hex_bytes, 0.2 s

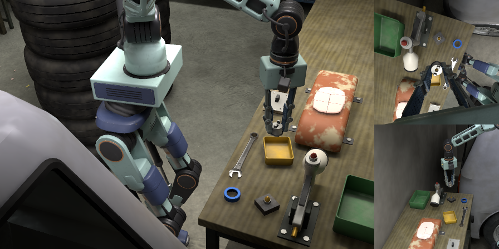R 204 677 874, 1 100 -2, -99 0 -12, 28. Base. Camera 899, -2 61 79, 100 4 0

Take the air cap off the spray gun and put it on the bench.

7328B39DC7F7805899FFF800800800
